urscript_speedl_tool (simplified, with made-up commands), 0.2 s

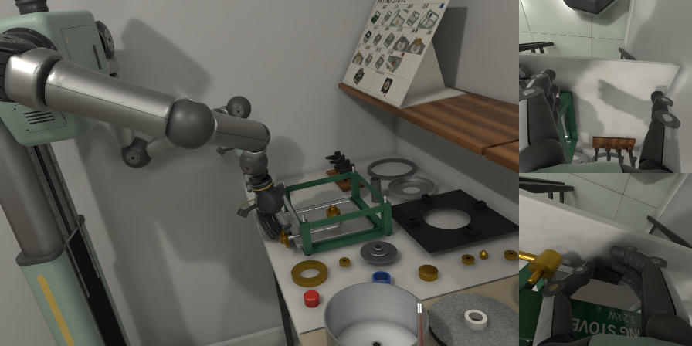R -44 625 1037, 17 99 2, -53 7 84, 22, tips 0 -23 145, 23 15 145, 0 17 145, -23 28 148. L -114 533 1250, 1 100 0, -17 0 98, 126, tips 0 79 143, 23 -76 145, 0 -77 145, -23 -76 145. Base. Camera 1448, -7 38 92, 99 17 0

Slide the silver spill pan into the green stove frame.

right: speedl(in_tool([-0.016, -0.005, 0.003, 0.00, 0.00, 0.00]), a=5)
right: rq_move(241)
right: set_thumb([0.000, 0.000, 0.000])
right: set_index([0.000, 0.000, 0.000])
right: set_middle([0.000, 0.000, 0.000])
right: set_ring([0.000, 0.000, 0.000])
left: speedl(in_tool([0.000, 0.000, 0.000, 0.00, 0.00, 0.00]), a=5)
left: rq_move(0)
left: set_thumb([0.000, 0.000, 0.000])
left: set_index([0.000, 0.000, 0.000])
left: set_middle([0.000, 0.000, 0.000])
left: set_ring([0.000, 0.000, 0.000])
set_base([0.000, 0.000, 0.00])
